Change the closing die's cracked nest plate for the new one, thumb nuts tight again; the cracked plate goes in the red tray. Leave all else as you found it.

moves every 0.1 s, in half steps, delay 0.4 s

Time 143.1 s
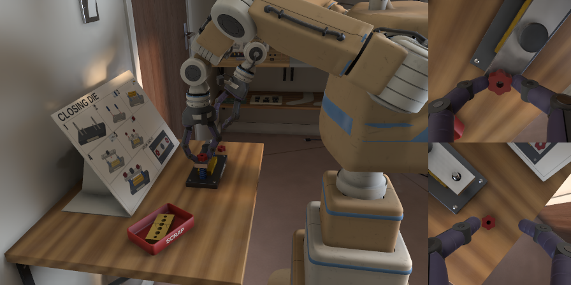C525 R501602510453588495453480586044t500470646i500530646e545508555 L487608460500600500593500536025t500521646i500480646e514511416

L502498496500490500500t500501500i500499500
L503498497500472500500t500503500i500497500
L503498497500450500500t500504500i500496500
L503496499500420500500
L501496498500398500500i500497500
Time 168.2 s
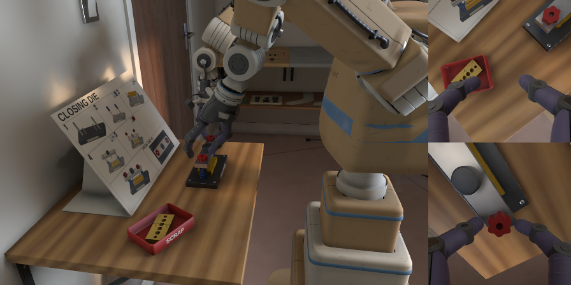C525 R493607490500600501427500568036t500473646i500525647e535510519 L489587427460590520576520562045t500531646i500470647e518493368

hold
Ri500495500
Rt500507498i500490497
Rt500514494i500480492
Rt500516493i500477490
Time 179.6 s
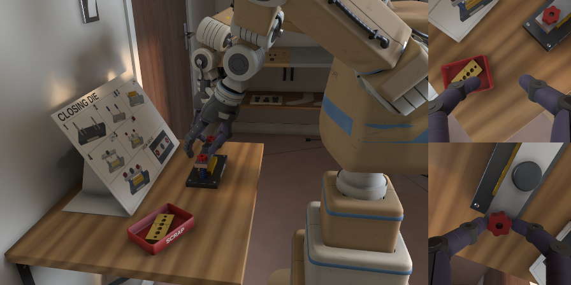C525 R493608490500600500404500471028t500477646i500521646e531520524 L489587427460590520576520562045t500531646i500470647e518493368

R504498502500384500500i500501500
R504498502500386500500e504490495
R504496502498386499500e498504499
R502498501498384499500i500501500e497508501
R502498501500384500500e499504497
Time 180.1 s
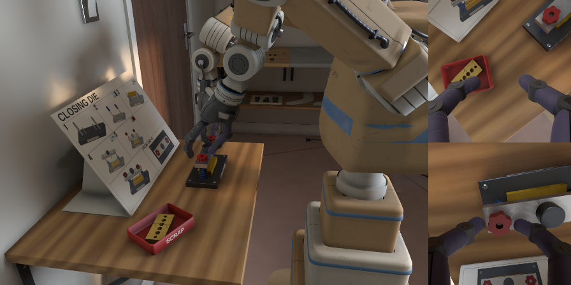C525 R493608490500600500481500402034t500474646i500525646e534513520 L489587427460590520576520562045t500531646i500470647e518493368

R504498502499384502500e499502497
R504496502499386502500e500500500
R503498503500384500500e500502500
R502496501500384500500e499504497
R502498501500384500500e499504497
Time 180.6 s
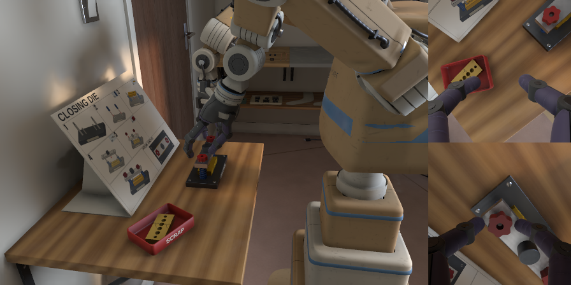C525 R493608490501600500567500426035t500474646i500526646e534513520 L489587427460590520576520562045t500531646i500470647e518493368

R504498502500386500500e499504497
R504498502500386500500e499504497
R504496502499384502500
R502496501499384502500e499502497
R504498502500384500500e498506499
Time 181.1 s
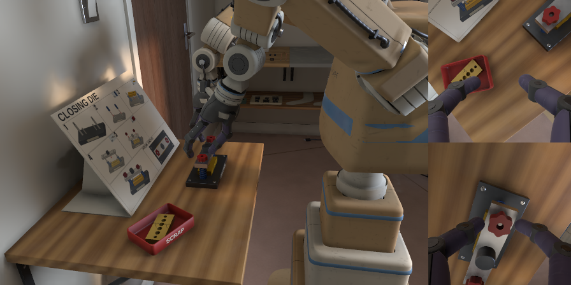C525 R493608490500600500598500521035t500474646i500526646e534513520 L489587427460589520576520562045t500531646i500470647e518493368

R504500502500384500500e496510498
R501498503500384500500e499504497
R502496501500386500500e499502497
R504496502500392500500
R504498502500432500500
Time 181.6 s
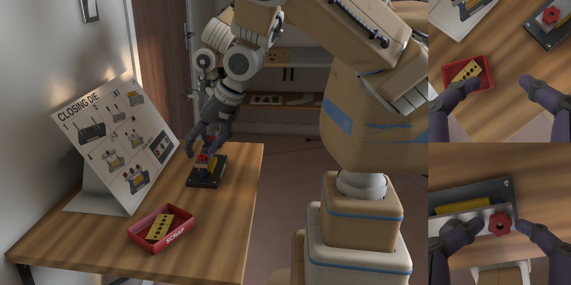C525 R493608490500600500521500598035t500474646i500526646e534512520 L489587427460590520576520562045t500531646i500470647e518493368

R504498502500472500500
hold
hold
Rt500505500i500495500
hold
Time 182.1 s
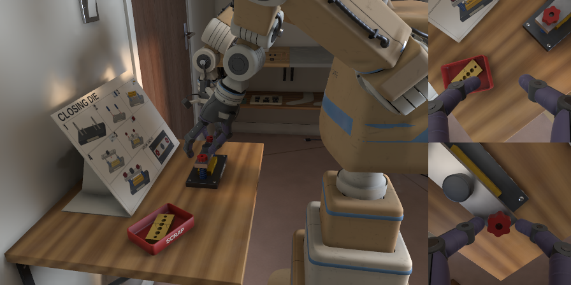C525 R493608490500600500443500582035t500474646i500526646e534511519 L489587427460589520576520562045t500531646i500470647e518493368

Rt500505500
Rt500503499i500496499
Rt500512496i500483494
Rt500520491i500471487
R501498503500508500500t500521491i500470486
R501496503500548500500i500472487
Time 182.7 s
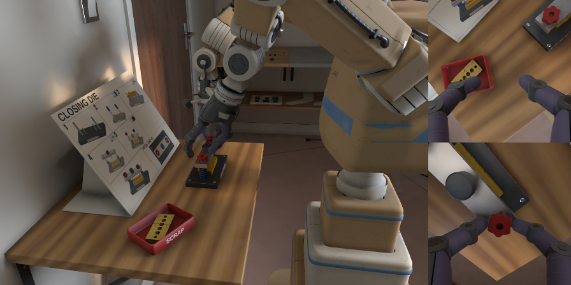C525 R493608489500600500443500582027t500478646i500522646e534511519 L489587427460589520576520562045t500531646i500470647e518493368

R501496503499594502500t500519493i500474489
R502496501499618502500t500518493i500475490
R502496501500622500500i500476490
R501496503500620500500t500517494i500477491
R501498503500622500500t500515494i500478491
R502498501500622500500t500515495i500480492
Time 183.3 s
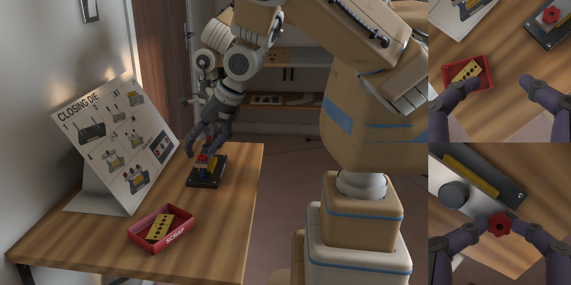C525 R493608489500600500483500599023t500480645i500520646e533514522 L489587427460589520576520562045t500531646i500470647e518493368

R502496501500622500500t500514495i500481493e497512497
R502496501500620500500t500513495i500482493e500502496
R503498503502620501500t500512496e500502496
R503498503500620500500t500511496i500483494e499504497
R504498502500618500500e499504497
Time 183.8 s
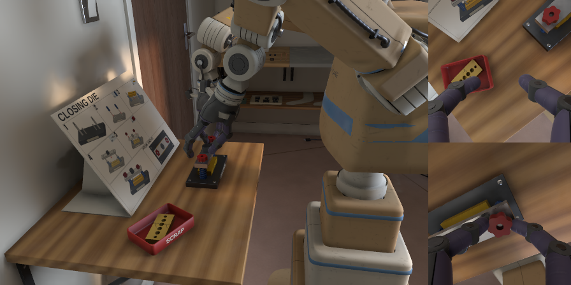C525 R493608489500600500580500560024t500480646i500520646e531520524 L489587427460589520576520562045t500531646i500470647e518493368

R504498502500620500500e500500496
R504498502500618500500e500502496
R504496502500618500500e499504497
R504496502500620500500i500484494e499504497
R502498501500620500500e500502496
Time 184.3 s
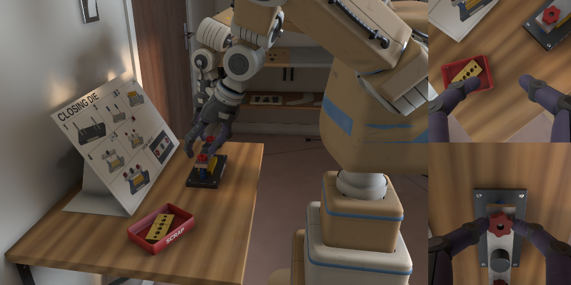C525 R493608490500600500590500457024t500480646i500521646e531520524 L489587427460589520576520562045t500531646i500470647e518493368

R502498501500618500500e500502496
R504496502500618500500e499504497
R504498502500620500500e500500496
R502498501500620500500e501498498
R502496501500622500500i500483494
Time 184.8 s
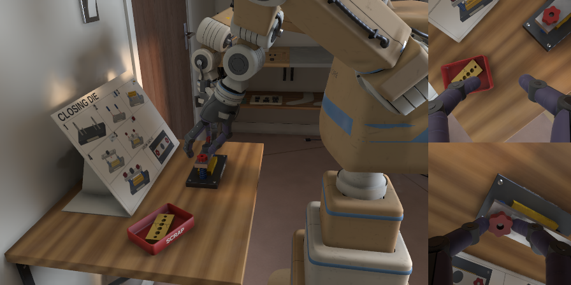C525 R493608490500600500514500401024t500480646i500521646e531520524 L489587427460590520576520562045t500531646i500470647e518493368

R502496501500620500500e498508499
R501498503500610500500
R502496501501572503500t500513496i500482494e499504497
Ri500483494
hold
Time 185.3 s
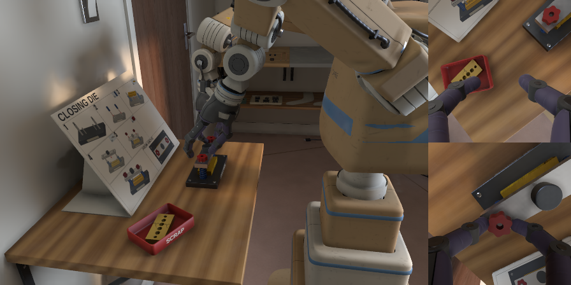C525 R493608490501600500413500451024t500480646i500520646e531521524 L489587427460590520576520562045t500531646i500470647e518493368

R503498503498500499500t500512496i500485495
Rt500511496i500487495
R504498502500500500500t500510496i500488496
Rt500507498i500491498
R502496501500498500500t500502499i500497499
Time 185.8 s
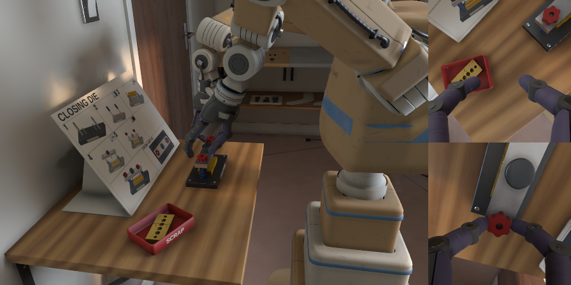C525 R493608490500600500400500491024t500479646i500520646e531521524 L489587427460589520576520562045t500531646i500470647e518493368

R501496503500490500500t500499500i500501500
R503498503500472500500t500497500i500503500
R504498502500450500500t500496500i500504500
R504498502500420500500
R503498499499398502500e506478492
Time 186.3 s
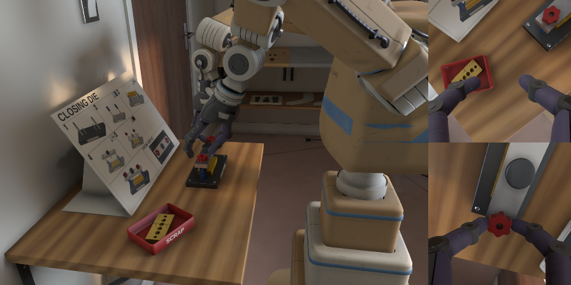C525 R493608490500600500400500490025t500479646i500521646e531521524 L489587427460590520576520562045t500531646i500470647e518493368

R504498502500390500500
R504496502500386500500i500501500
R502496501498386499500
R502498501500384500500i500501500
R504498502500386500500
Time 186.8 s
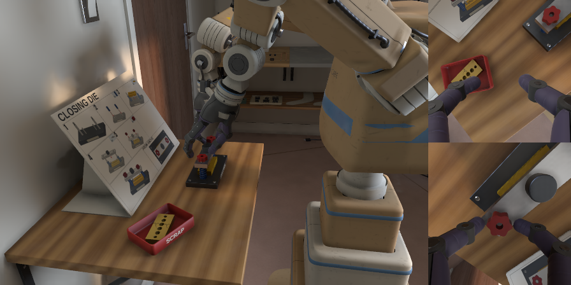C525 R493608490500600500427500431034t500474646i500524646e532517522 L489587427460590520576520562045t500531646i500470647e518493368

R504496502500384500500e502494494
R504496502500386500500e499504502
R501498503500384500500e497508501
R502498501500384500500
R504498502500386500500e500500496
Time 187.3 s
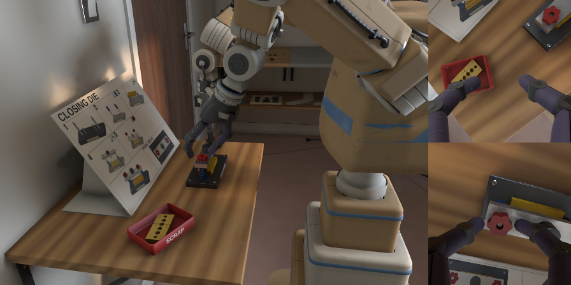C525 R493608490500600500522500402035t500474646i500525646e534513520 L489587427460590520576520562045t500531646i500470647e518493368

R504498502500384500500e498506499
R504498502500384500500e498506499
R504498502500386500500e500502496
R502496501500384500500e499504497
R502496501500384500500
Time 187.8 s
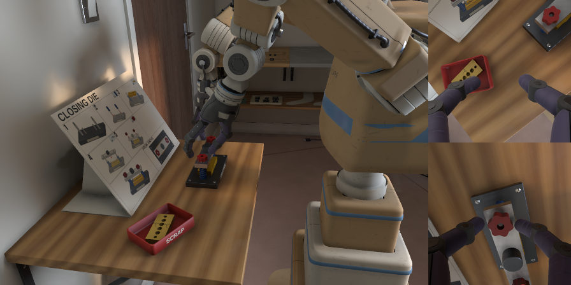C525 R493608490500600500595500470035t500474646i500526646e534513520 L489587427460589520576520562045t500531646i500470647e518493368

R504498502500384500500e498504499
R504498502500384500500e498506504
R501498503498386499500
R501498503498386499500e501500498
R504496502500386500500e498504499
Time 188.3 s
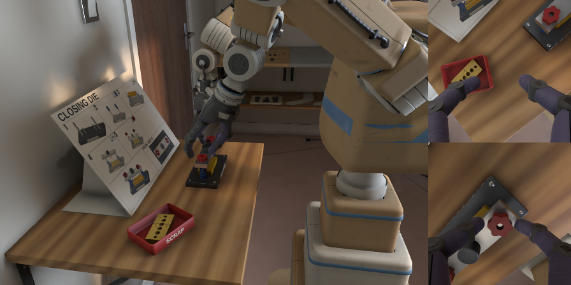C525 R493608490500600501574499568035t500474646i500526646e534512520 L489587427460590520576520562045t500531646i500470647e518493368

R504498502499386502500e497508503
R504498502500390500500
R504498502500430500500
R502496501500472500500
hold
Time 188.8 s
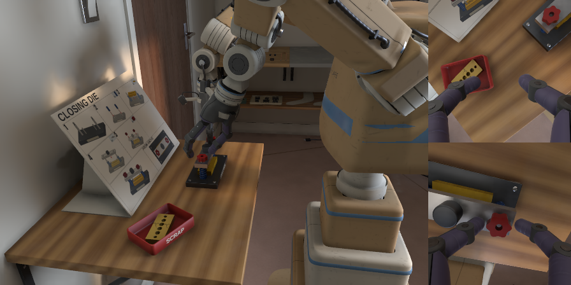C525 R493608490500600500480500598035t500474646i500526646e534512520 L489587427460589520576520562045t500531646i500470647e518493368

hold
Rt500506500i500494500
Ri500490500
Ri500495500
Rt500500499i500495500
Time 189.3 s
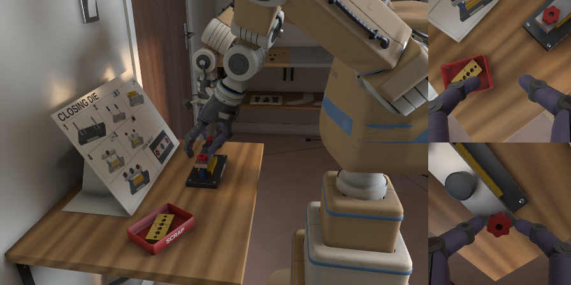C525 R493608490500600500441500581035t500474646i500526646e534511519 L489587427460589520576520562045t500531646i500470647e518493368

Rt500513495i500484494
Rt500525489i500468484
R504498502500508500500t500533483i500457473
R504496502500546500500i500458474
R503496503499586502500i500458474
R503496503499608502500t500531484
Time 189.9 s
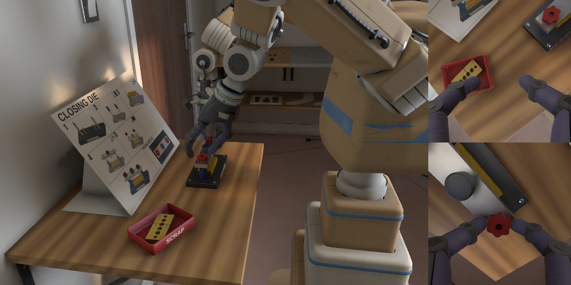C525 R493608490500600500442500581025t500478646i500520647e534511519 L489587427460590520576520562045t500531646i500470647e518493368

R503496503500614500500
R503496503500614500500
R504496502500614500500
R504496502500614500500
R504496502500614500500e496518500
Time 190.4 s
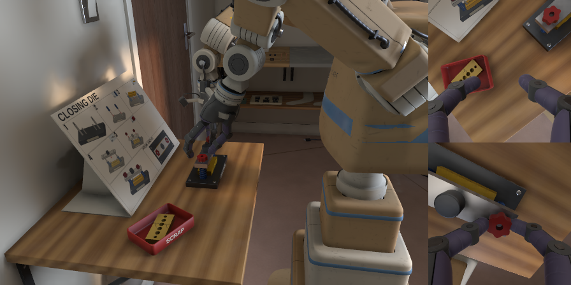C525 R493608490500600500499500600022t500480645i500519646e533516522 L489587427460590520576520562045t500531646i500470647e518493368

R504496502500614500500e499504497
R504496502500614500500
R504496502500612500500e499504497
R504496502500614500500e500500496
R504496502500614500500e500498494
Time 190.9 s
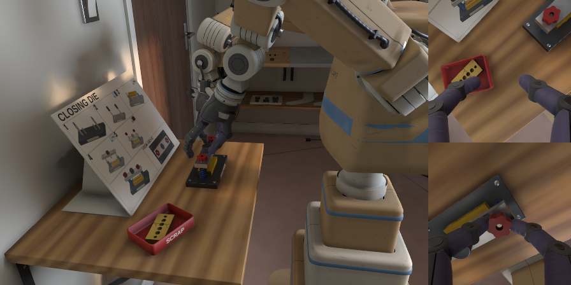C525 R493608490500600500585500552022t500480645i500519646e531520524 L489587427460590520576520562045t500531646i500470647e518493368

R504496502500614500500e500502496
R502496501500612500500e500498494
R502496501500612500500
R502496501500612500500e499504497
R502496501500614500500e500498494
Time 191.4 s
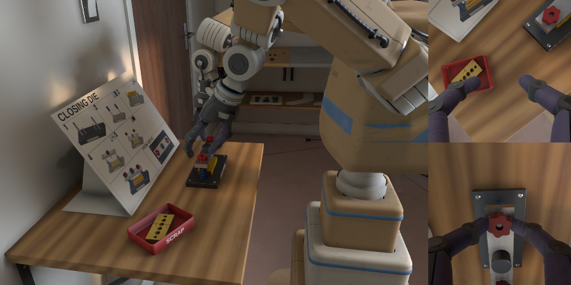C525 R493608490500600500593500463022t500480645i500519646e531520524 L489587427460589520576520562045t500531646i500470647e518493368

R502496501502612501500
R502496501502614501500e499504497
R502496501500614500500e501498498
R502496501499616502500e501496498
R501496503500614500500e500502496
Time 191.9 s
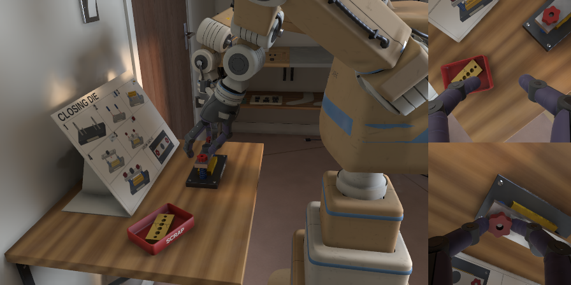C525 R493608490500600500507500400022t500480645i500519646e531521524 L489587427460590520576520562045t500531646i500470647e518493368

R501496503500610500500e499504497
R501496503500600500500
R501496503500588500500e498508499
R501496503500570500500t500530485i500457473
R501496503502552501500e500498494
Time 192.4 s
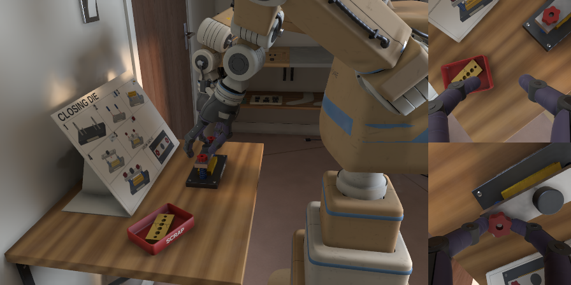C525 R493608489500600500425500434022t500480645i500519646e531520524 L489587427460589520576520562045t500531646i500470647e518493368

R502496505502538501500
R503496508500526500500
R503498510500516500500
hold
hold
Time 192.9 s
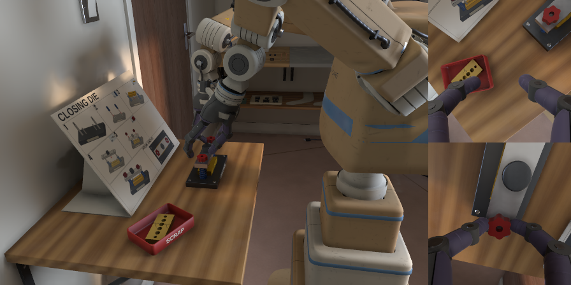C525 R493608489500600500400500502022t500480645i500519646e531521523 L489587426460589520576520562045t500531646i500470647e518493368

Rt500523490i500466482
Rt500508498i500487496
Rt500499500i500501500
Rt500497500i500503500
Rt500496500i500505500
Rt500491500i500510500
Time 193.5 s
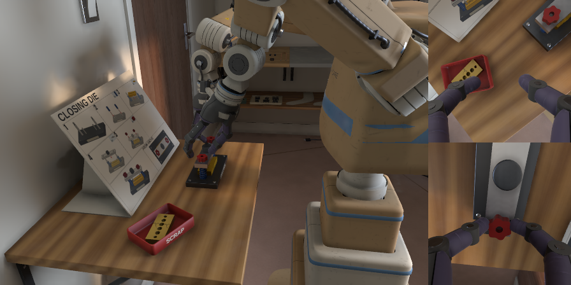C525 R493608489500600499401500510022t500480645i500519646e531522524 L489587426460589520576520562045t500531646i500470647e518493369

Rt500491500
Rt500495500i500506500
hold
hold
R504496502
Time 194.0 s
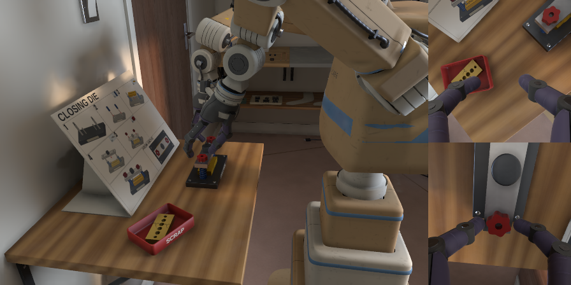C525 R493608490500600500401500511041t500471646i500528647e531522524 L489587427460590520576520562045t500531646i500470647e518493368

R504490502500498500500
R504482502499496502500
R505468504500484504500
R506456507500468504500
R510452513501448507500
R516454519503430510500e518452531
R520466525505416513500e521454539
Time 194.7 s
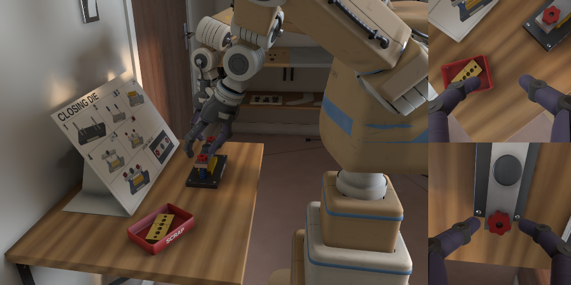C525 R493606490499600500400500509044t500469646i500530647e532519525 L489587427460590520576520562045t500531646i500470647e518493368

R523478529507406514500e523460544
R524484531509402515500
R523484533512404513500
R524486531515406515500
R524486531517404516500
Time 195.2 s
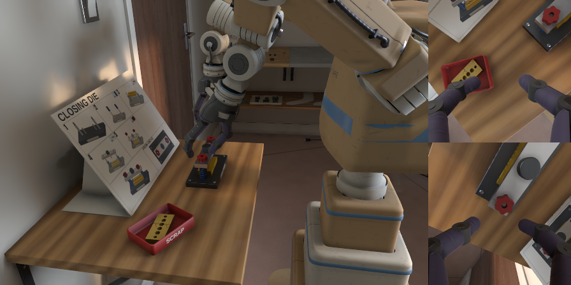C525 R495596493492600500409492460044t500469646i500530647e535510531 L489587427460589520576520562045t500531646i500470647e518493368

R524484531522402515500e529472534
R524484531524404516500e529472529
R524486531526406515500e529476529
R522486531528408516500
R522486531532408517500
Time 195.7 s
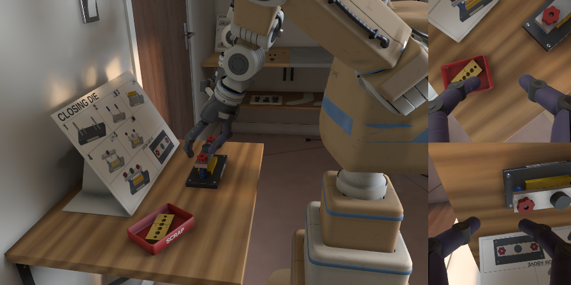C525 R501593502476597499483495402044t500469646i500530647e544501545 L489587427460590520576520562045t500531646i500470647e518493368

R524486531534408518500
R521486528533418516500
R519488523529432514500e523490523
R513490516522452509500
R509494510515468506500
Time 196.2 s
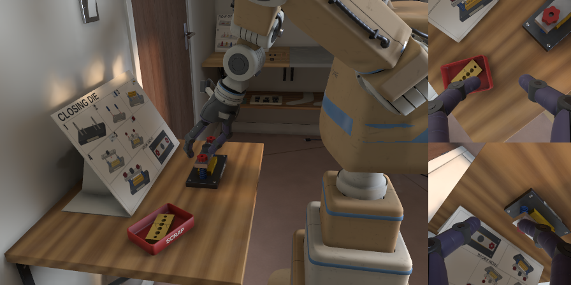C525 R506590509465594498555519419044t500469646i500530647e551496552 L489587427460590520576520562045t500531646i500470647e518493368

R505496504507484503500
hold
hold
hold
hold
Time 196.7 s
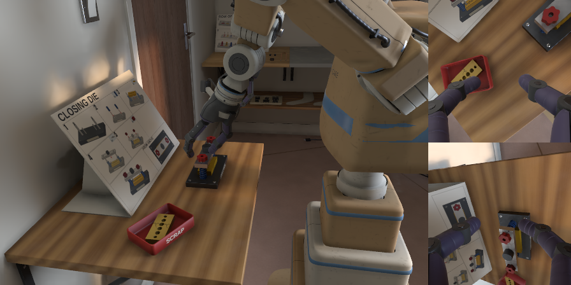C525 R509587514456590497585540467044t500469646i500530647e557494558 L489587427460590520576520562045t500531646i500470647e517493368

hold
R502498496
hold
hold
hold
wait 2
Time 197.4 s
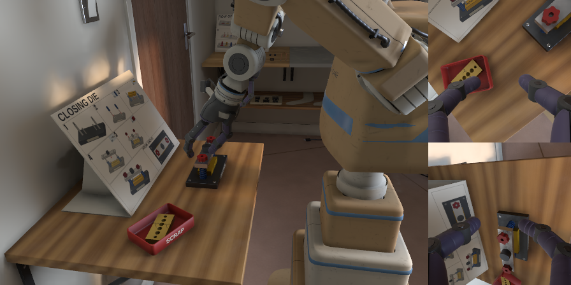C525 R509587514456590497585541468044t500469646i500530647e556494558 L489587427460590520576520562045t500531646i500470647e518493368

hold
hold
hold
hold
hold
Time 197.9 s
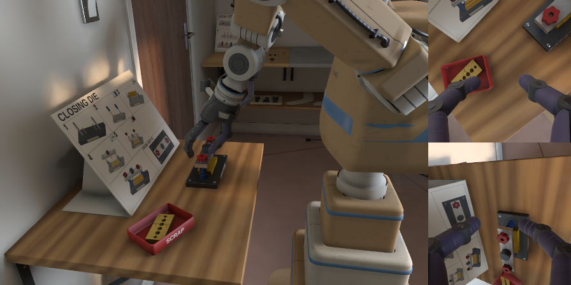C525 R509587514456590497585541468044t500469646i500530647e556494558 L489587427460590520576520562045t500531646i500470647e518493368

hold
hold
hold
hold
hold
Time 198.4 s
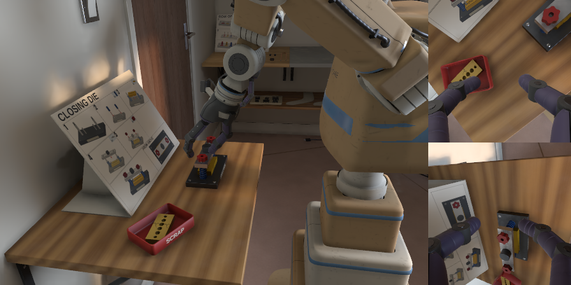C525 R509587514456590497585541468044t500469646i500530647e556494558 L489587427460590520576520562045t500531646i500470647e518493368

done
